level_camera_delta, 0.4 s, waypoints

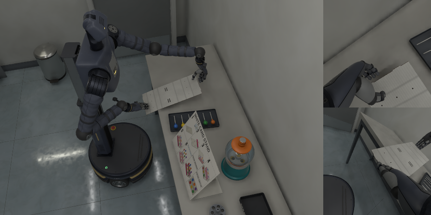R -285 1724 1351, 0 100 0, 70 0 71, 29, tips 56 103 74, 26 141 100, 4 154 102, -18 145 97, -40 123 85. L 161 1579 1525, -53 82 -20, -81 -56 -16, 48, tips 15 -15 124, 21 -78 125, 4 -78 125, -12 -79 122, -27 -81 109. Base. Camera 2453, -4 78 63, 100 6 0

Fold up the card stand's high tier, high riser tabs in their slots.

R500500500500500500499t500500500i501502497m500499501r500500500l500500500 L499507500500500500494t500495500i500505500m500505500r500505500l500505500 B500500500
